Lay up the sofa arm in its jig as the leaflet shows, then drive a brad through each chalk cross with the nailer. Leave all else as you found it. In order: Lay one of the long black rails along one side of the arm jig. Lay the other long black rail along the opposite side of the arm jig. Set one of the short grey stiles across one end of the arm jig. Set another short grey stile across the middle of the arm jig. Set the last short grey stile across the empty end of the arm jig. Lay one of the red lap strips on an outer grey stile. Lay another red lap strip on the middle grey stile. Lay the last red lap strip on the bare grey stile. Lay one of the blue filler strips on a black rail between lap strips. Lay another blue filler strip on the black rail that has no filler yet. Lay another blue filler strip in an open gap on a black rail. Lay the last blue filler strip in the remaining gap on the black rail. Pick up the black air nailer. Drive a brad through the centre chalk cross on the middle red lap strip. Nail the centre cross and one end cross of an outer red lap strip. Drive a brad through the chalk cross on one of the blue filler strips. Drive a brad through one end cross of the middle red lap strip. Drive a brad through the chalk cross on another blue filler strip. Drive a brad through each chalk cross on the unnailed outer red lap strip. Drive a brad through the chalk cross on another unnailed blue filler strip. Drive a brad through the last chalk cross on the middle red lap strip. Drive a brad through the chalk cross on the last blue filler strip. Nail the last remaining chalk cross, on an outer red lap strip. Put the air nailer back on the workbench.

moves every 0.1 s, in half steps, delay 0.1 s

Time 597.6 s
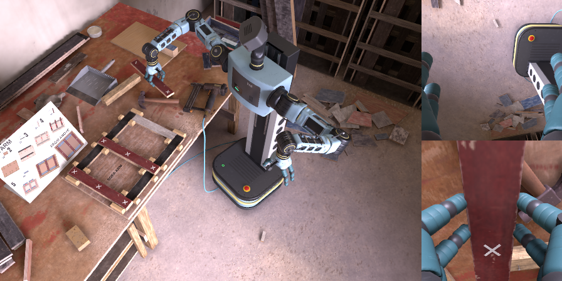C554 R422865606500600500428500431043t519471630i519530631m481530631r481471631e477799658 L587835443500600500431500573111t519566631i519434631m481434631r481566631e649814471

B493555570
B495550563
B496543555
B497535545
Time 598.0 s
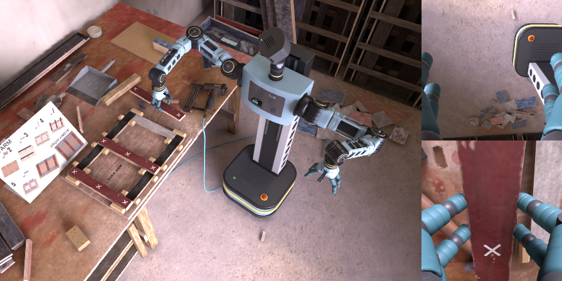C554 R437865563500600500442500418043t519471630i519530631m481530631r481471631e480799625 L629836434500600500419499558111t519566631i519434631m481434631r481566631e684814475

B497526534
B498517522
B500507510
hold
